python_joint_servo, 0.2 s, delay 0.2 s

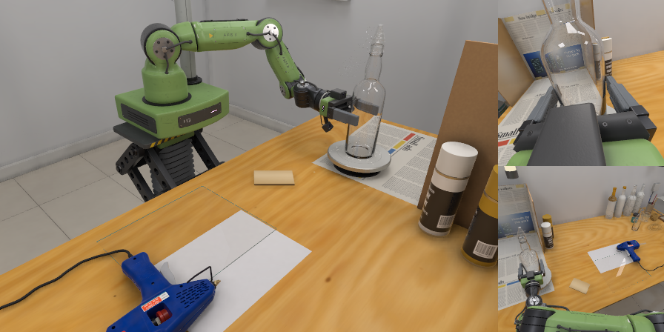R joints -64 82 -15 82 70 -17 74, 538 292 158, 99 -10 0, -10 -99 0, 94. Torso joints 203. Camera 941 -604 543, -59 63 -51, 73 68 0
arm.servo_j([-1.114, 1.438, -0.262, 1.428, 1.217, -0.303, 1.289])
arm.gripper.move(0.094)
torso.move(0.203)

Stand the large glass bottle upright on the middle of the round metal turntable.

arm.servo_j([-1.251, 1.410, -0.304, 1.601, 1.241, -0.223, 1.438])
torso.move(0.207)
